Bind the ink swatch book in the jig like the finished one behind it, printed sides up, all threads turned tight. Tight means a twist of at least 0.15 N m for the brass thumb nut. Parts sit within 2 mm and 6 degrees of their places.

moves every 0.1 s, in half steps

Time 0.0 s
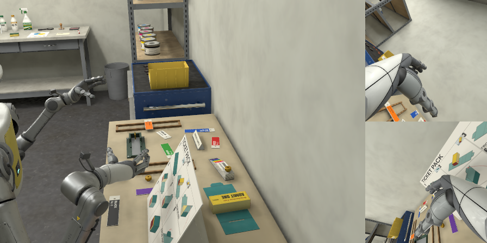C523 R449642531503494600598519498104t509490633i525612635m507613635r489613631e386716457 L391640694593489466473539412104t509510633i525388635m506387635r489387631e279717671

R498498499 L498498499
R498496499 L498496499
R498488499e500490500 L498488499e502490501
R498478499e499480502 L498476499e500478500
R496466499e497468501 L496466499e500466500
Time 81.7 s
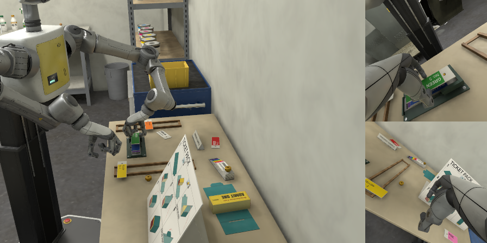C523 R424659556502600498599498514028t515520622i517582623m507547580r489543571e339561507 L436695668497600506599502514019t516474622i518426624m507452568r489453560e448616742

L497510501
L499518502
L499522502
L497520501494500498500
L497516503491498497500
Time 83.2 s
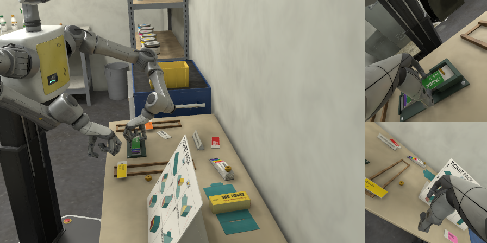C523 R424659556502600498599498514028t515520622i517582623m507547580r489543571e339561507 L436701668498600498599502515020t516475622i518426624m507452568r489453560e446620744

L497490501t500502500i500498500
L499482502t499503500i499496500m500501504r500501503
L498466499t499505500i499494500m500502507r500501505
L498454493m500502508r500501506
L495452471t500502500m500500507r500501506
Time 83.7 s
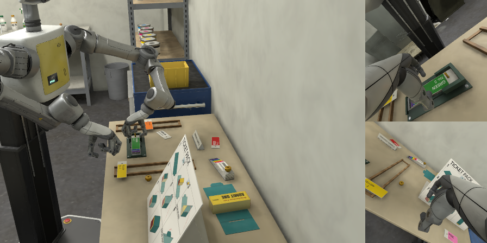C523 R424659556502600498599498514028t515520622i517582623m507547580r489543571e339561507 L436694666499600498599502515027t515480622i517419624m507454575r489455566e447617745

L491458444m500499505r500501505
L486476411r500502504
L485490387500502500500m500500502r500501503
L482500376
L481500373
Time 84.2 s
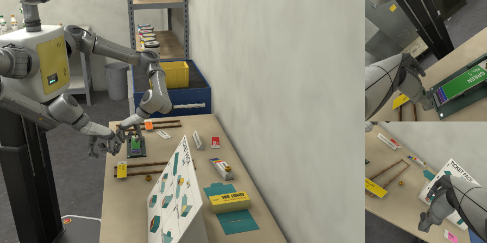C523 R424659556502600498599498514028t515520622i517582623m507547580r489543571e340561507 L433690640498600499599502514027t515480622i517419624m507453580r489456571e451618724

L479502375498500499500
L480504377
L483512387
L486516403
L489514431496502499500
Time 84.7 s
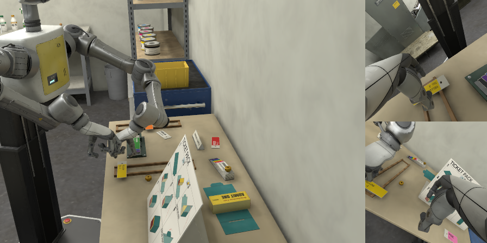C523 R424659556502600498599498514028t515520622i517582623m507547580r489543571e340561507 L429692612497600499599503514027t515480622i517419624m507453580r489456571e448621693

L493510458
L497504482
hold
hold
hold
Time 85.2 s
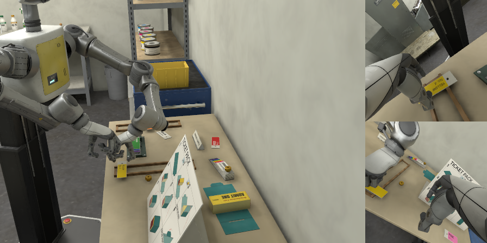C523 R424659556502600498599498514028t515520622i517582623m507547580r489543571e340561507 L429693606498600498599502513027t515480622i517419624m507453580r489456571e445622687

L497506503
L497514503
L496524505
L496530505500502500500
L496534505
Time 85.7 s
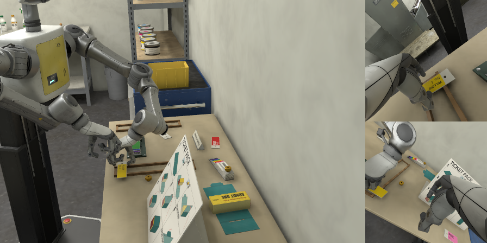C523 R424659556502600498599498514028t515520622i517582623m507547580r489543571e340561507 L428698607498600498599502512027t515480622i517419624m507453580r489456571e444625687

L497532503
L497522501
L499510502
L499502504
hold
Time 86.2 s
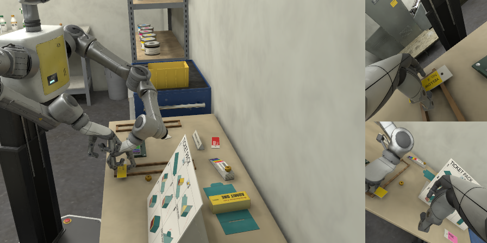C523 R424659556502600498599498514028t515520622i517582623m507547580r489543571e340561507 L428704607498600498599502512027t515480622i517419624m507453580r489456571e442628686

hold
hold
L497500501t500497500i500504500
Lt501495500i500506500
L497502503
Lt501496500i501505500
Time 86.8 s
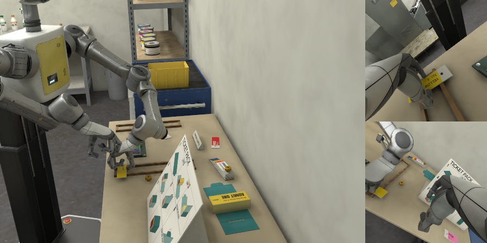C523 R424659556502600498599498514028t515520622i517582623m507547580r489543571e340561507 L428704607498600498599502512021t515476622i517424624m507453580r489456571e442628686

L499500502t500500499i500501500
Lt500496499i501505498m500500499r500500499
Lt500495499m500500497r500500497
Li501505498
L499498504m500500497r500500497
L499496504m500500497r500499498
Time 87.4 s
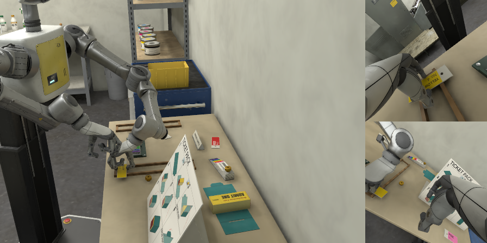C523 R424659556502600498599498514028t515520622i517582623m507547580r489543571e340561507 L428704607498600498599502512019t516475622i518426623m507453577r489456569e442628686

L499494504t500495499r500499498
L497486501t500495499
L497472503
L498458506
L501444522
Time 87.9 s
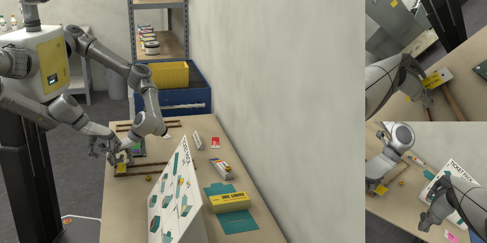C523 R424659556502600498599498514028t515520622i517582623m507547580r489543571e340561507 L428700607498600498599502512019t516474622i518426623m507453575r489455566e444625687

L501438542502500501500
L502444575
L504456602502498501500
L505474624504498501500
L506488635
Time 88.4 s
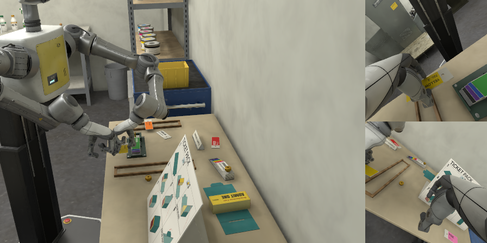C523 R424659556502600499599498514028t515520622i517582623m507547580r489543571e340561507 L429687627499600499599501513019t516474622i518426623m507453575r489455566e452617709

L506498639506500502500
L506500639
L504500632506500502500
L503500617
L502502589504498501500
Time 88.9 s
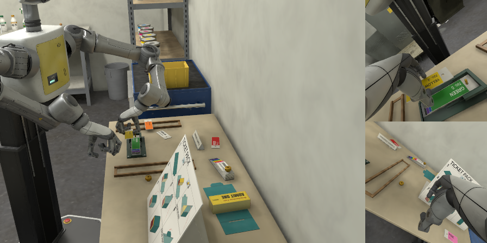C523 R424659556502600499599498514028t515520622i517582623m507547580r489543571e339561507 L431686660499600502599501513019t516474622i518426623m507453575r489455566e450613739

L502502558
L501500530
hold
hold
L497500501502502501500
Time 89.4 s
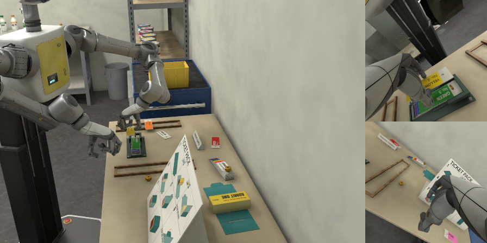C523 R424659556502600498599498514028t515520622i517582623m507547580r489543571e339561507 L431687668498600503599502514019t516474622i518426623m507453575r489455566e449612746

hold
hold
L506506502502500501500
L514514503506500502500
L522524503510500501500
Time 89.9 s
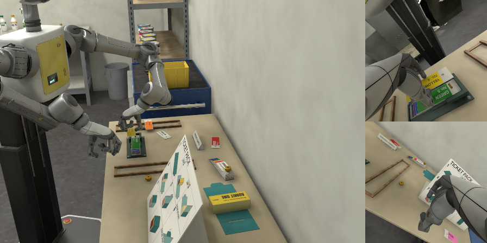C523 R424659556502600498599498514028t515520622i517582623m507547580r489543571e339561507 L432688668497600505599502513019t516474622i518426623m507453575r489455566e449612744

L524528504511502499500
L518524504508502501500
L508516503504500499500
L501510503
L499508502
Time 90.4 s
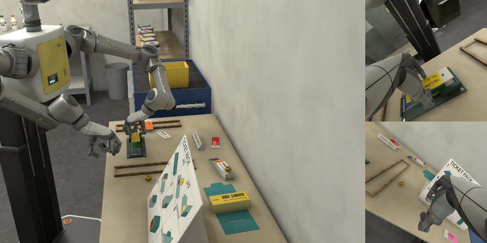C523 R424659556502600498599498514028t515520622i517582623m507547580r489543571e339561507 L436694669496599511599502513019t516474622i518426623m507453575r489455566e450615739

L497506501
L497504501
hold
hold
hold
L499502504
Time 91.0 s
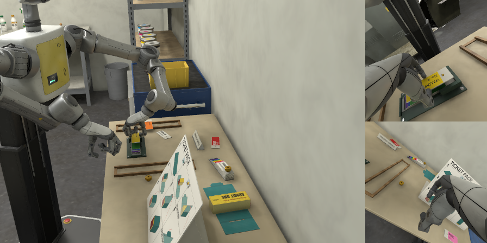C523 R424659556502600498599498514028t515520622i517582623m507547580r489543571e339561507 L436695669497599511599502513019t516474622i518426623m507453575r489455566e450615739

L499508504
L497516503
L497520503
L499518504494500500500
L499514504490500499500
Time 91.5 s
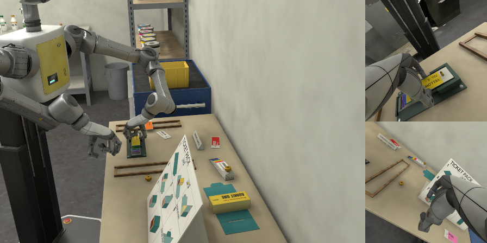C523 R424659556502600499599498514028t515520622i517582623m507547580r489543571e339561507 L436699669497600509599502513018t516474622i518426623m507453575r489455566e449618739

L499508504488500498500
L497504503490500499500
hold
hold
L499498502
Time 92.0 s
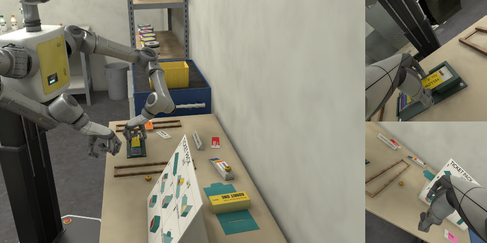C523 R424659556502600498599498514028t515520622i517582623m507547580r489543571e339561507 L436700669497600504599502513019t516474622i518426623m507453575r489455566e447619742

hold
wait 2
L499500502t500498500i500502500
Lt500499500i500501500
Lt500501500i500499500
hold
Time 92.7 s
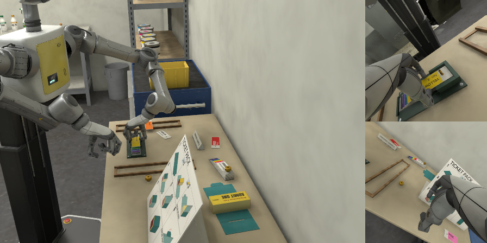C523 R424659556502600498599498514028t515520622i517582623m507547580r489543571e339561507 L436701669497600504599502513019t516474622i517426623m507453575r489455566e447619742

L497492503t500502500i500498500
L499484504t499504500i499495500m500500502r500501502
L499470504496500499500t499504500i499495500m500500504r500501503
L499458508494500498500i499496500m500500504r500501504
L504456527492500499500m500500503
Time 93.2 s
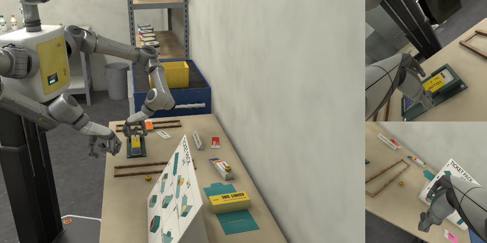C523 R424659556502600499599498514028t515520622i517582623m507547580r489543571e339561507 L436695669498600502599501513026t515479622i517420623m507453578r489456569e448616745

L507462549494500500500t500501500r500500502
L513474580496498501500m500500501
L518488603
L522498617
L523502620500500500500
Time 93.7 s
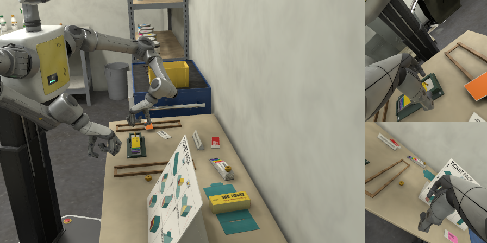C523 R424659556502600499599498514028t515520622i517582623m507547580r489543571e339561507 L440689690498600498599502513027t515480622i517419623m507453580r489456571e441608764

L521506619500498500500
L521508614
L520512606
L516516592502498501500
L512514565
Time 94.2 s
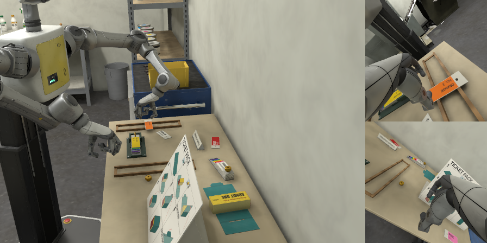C523 R424659557502600498599498514028t515520622i517582623m507547580r489543571e339561507 L446692718498600497599502515027t515480622i517419623m507453580r489456571e431603780

L508510540
L503504516
hold
hold
L497498501
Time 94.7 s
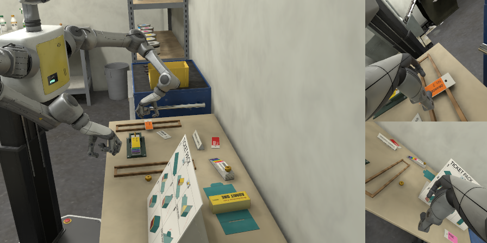C523 R424659557502600498599498514028t515520622i517582623m507547580r489543571e340561507 L447694723498600498599502515027t515480622i517419623m507453580r489456571e429603781

L497500501
L498506499
L499512497
L501522498500502500500
L501530498
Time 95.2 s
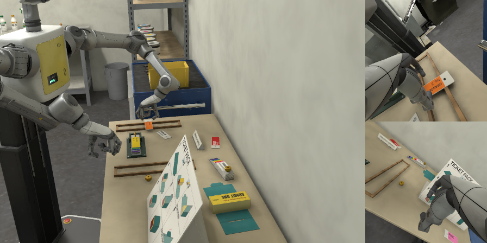C523 R424659557502600498599498514028t515520622i517582623m507547580r489543571e340561507 L447697723498600498599503514027t515480622i517419623m507453580r489456571e430604780

L498534499
L498530499
L498520499
L498510499
L497504501
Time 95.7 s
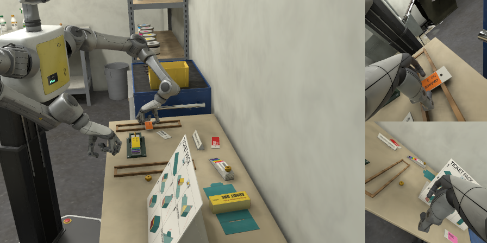C523 R424659557502600498599498514028t515520622i517582623m507547580r489543571e340561507 L447703723498600498599502514027t515480622i517419623m507453580r489456571e430609778

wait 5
L499498497
hold
hold
hold
L499500502t500497500i500503500
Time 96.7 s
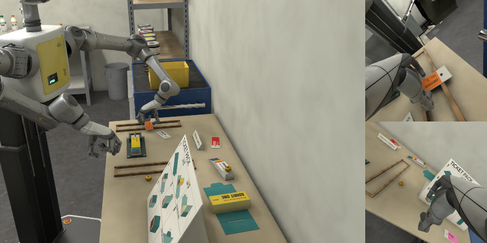C523 R424659557502600498599498514028t515520622i517582623m507547580r489543571e340561507 L447703722498600498599502514027t515480622i517419623m507453580r489456571e430609778

Lt501495500i501505500
L497502501
Lt501496500i501505500
Lt500496500i500504500
Lt500498500i500502500
Lt500496499i500504498m500500498r500500498
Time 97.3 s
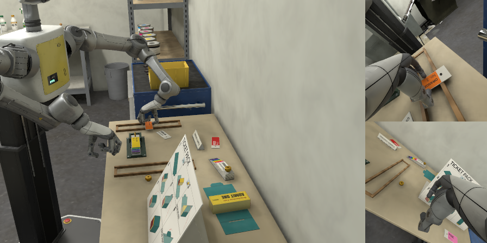C523 R424659557502600498599498514028t515520622i517582623m507547580r489543571e340561507 L447704722498600498599502514019t515475622i517425624m507453580r489456571e430609778

Lt500496499m500500497r500500497
Lt501494499i501505499m500500497r500500497
L498498499t500494499m500500497r500499497
L498494499t500494499
L497488501t500495499
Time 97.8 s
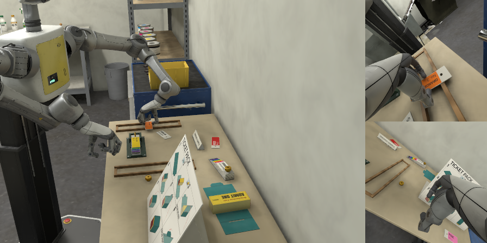C523 R424659557502600498599498514028t515520622i517582623m507547580r489543571e340561507 L447703722498600498599502514018t516474622i518425624m507453575r489455567e430609778

L499476502
L498464499t501493499i501507498m500499498r500500499
L494450487
L489440469t500491498i501509497m500499497r500499498
L481444443502500501500t501490498i501510497r500499497e523478480
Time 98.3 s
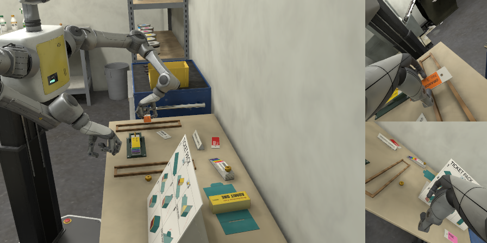C523 R424659557502600498599498514028t515520622i517582623m507547580r489543571e340561507 L447693719498600498599502514019t516474622i518426624m507452573r489455565e431603780

L473454417t501489497m500500498
L466470394504500501500t501489497i502512496m500500498r500500498
L462484382t501488497m500500498r500499498
L459494377502502501500t501489497m500499498
L458498379502502501500t501489497m500499498r500499498
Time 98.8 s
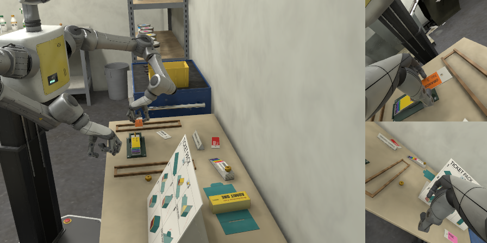C523 R424659556502600498599498514028t515520622i517582623m507547580r489543571e340561507 L437687689498600501599502514019t516474622i518426624m507451569r489454561e441606766

L460498385502500501500t501489497i502511496
L466498400502500501500t500490497i501511496
L474498426t501490497
L484500454t501490497
L492500480t501490497
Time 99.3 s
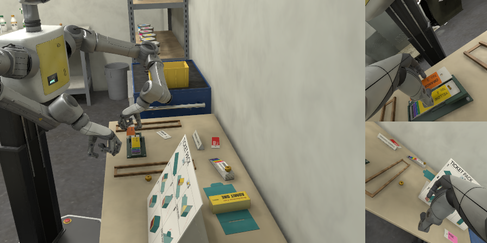C523 R424659556502600498599498514028t515520622i517582623m507547580r489543571e339561507 L431687669497600504599502513019t516474622i517426624m507451568r489453560e448612747

Lt501489498
L499498504t501489498i502511496
Lt501489497
Lt501490497
Lt501490497i502510496
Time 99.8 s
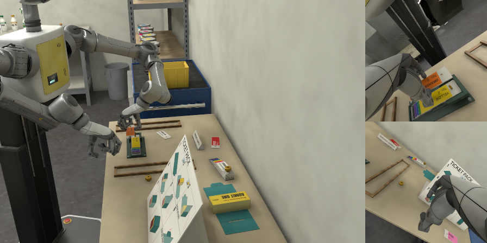C523 R424659556502600498599498514028t515520622i517582623m507547580r489543571e339561507 L431687669497600503599502513019t516474623i518426624m507451568r489453560e448612746

Lt500491497i501510496
Lt500491497
L499500504t500491497
Lt501489497i502511496
Lt501488497
Lt501488497i502512496
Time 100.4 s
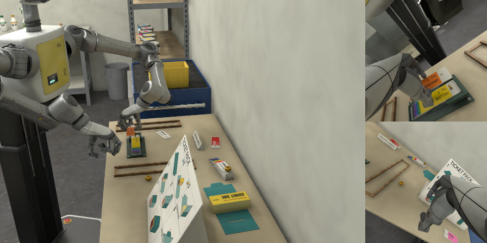C523 R424659556502600498599498514028t515520622i517582623m507547580r489543571e339561507 L431687669497600503599502513020t516474622i517426624m507451568r489453560e448612746

L501502503t501488497
L509510503t501488497
L517520506502498501500t501488497
L523526506t501489497
L520526504t501489497i502511496
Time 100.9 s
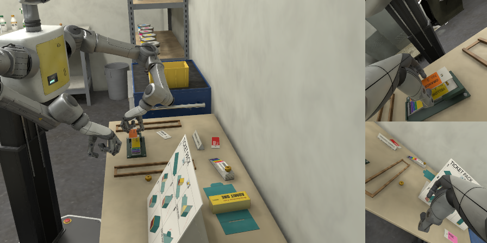C523 R424659556502600498599498514028t515520622i517582623m507547580r489543571e339561507 L434691669497600504599503515019t516474622i518426624m507451568r489453560e448614745

L512518502501500498500t501489497
L506512502t500489497
L501508503t501489498
L499508504t501489498
L497506503t501489497
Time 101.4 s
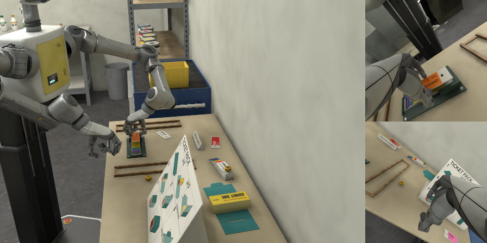C523 R424659556502600498599498514028t515520622i517582623m507547580r489543571e339561507 L436694670497600504599502514019t516474623i518426624m507451568r489453560e448616744

Lt501490497i501510496
L497500501t501490497
Lt501491497
Lt501491497
Lt501490498
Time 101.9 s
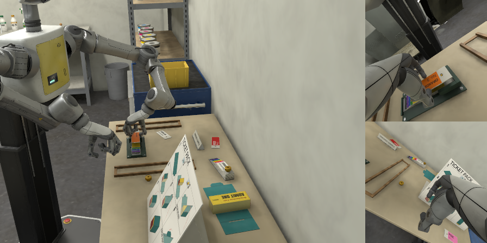C523 R424659556502600498599498514028t515520622i517582623m507547580r489543571e339561507 L436695670498600504599502515020t516474622i518426624m507451568r489453560e448616744

L499498502t501489498
L499496502498498499500t501489498i502511496
L499494502494498498500t501489497
L497494503492498499500t501489497i501510496
L499496504t501490497
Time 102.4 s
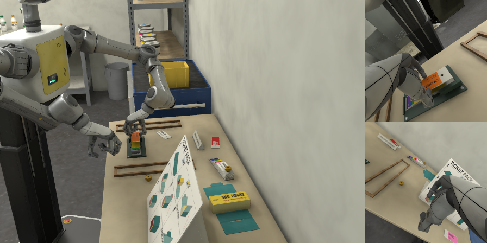C523 R424659556502600498599498514028t515520622i517582623m507547580r489543571e339561507 L436694669498600501599502516019t516474623i518426624m507451568r489453560e447616746

L499500504
L497502501
L497504501
hold
hold
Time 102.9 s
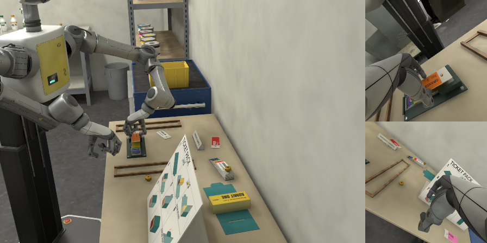C523 R424659556502600498599498514028t515520622i517582623m507547580r489543571e339561507 L436695670498600500599502516019t516474623i517426624m507451568r489453560e447617746

hold
L499502502
L499506502
L497512501
L497514501498500499500
L499514504494500498500
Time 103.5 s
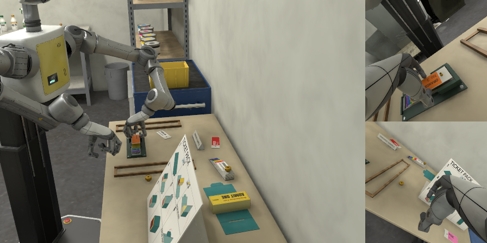C523 R424659556502600498599498514028t515520622i517582623m507547580r489543571e339561507 L436697669498600500599502516019t516474623i517426624m507451568r489453560e446618746

L498512506491500497500
L498508506488500498500
L499504504490500499500
hold
L499500502498500499500
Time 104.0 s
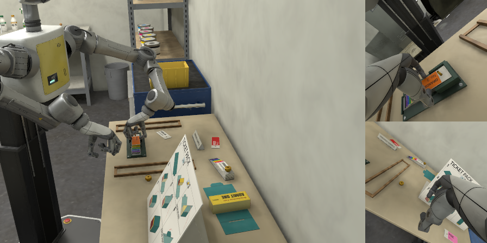C523 R424659556502600498599498514028t515520622i517582623m507547580r489543571e339561507 L436699670499600492599502515019t516474623i517426624m507451568r489453560e444620749

Lt501490497
Lt501490497
Lt500492498i501508497
L497500501t500497499i500503499
Lt500501500i500499500
hold
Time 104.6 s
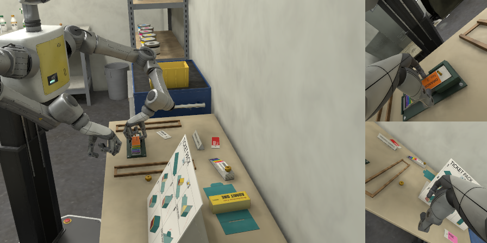C523 R424659556502600498599498514028t515520622i517582623m507547580r489543571e339561507 L436700669499600492599502516020t516474622i517425624m507451568r489453560e444620749

L499496502t500502500
L499490504t500503500i500497500m500501503r500501503
L499482504t499505500i499494500m500501506r500501506
L499468502504502501500m500500506r500501506
L504458499506506500500m500500507r500501506
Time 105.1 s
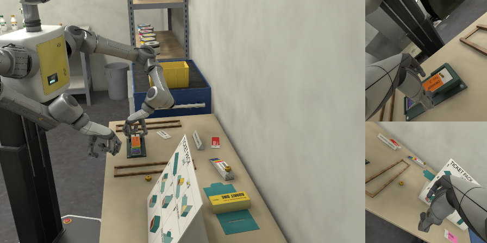C523 R424659556502600498599498514028t515520622i517582623m507547580r489543571e339561507 L437695670499600494599502515028t515479622i516419624m507452574r489455566e445618750

L517458499506520500500m500501506r500502505
L532466500506534500500
L550480502504552499500r500501502
L563494502503566499500m500500501
L569500502502572501500r500500501
